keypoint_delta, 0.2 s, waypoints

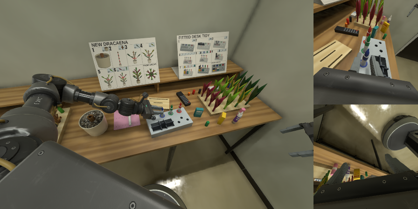R 609 496 224, -39 91 16, -37 0 -93, 110. L 21 523 436, 84 47 28, 31 0 -95, 26. Base. Head 22 47. Camera 628, 0 73 68, 100 0 0

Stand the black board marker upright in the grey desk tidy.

R500500500 L481467498496508499493511498 B500500500 E500500
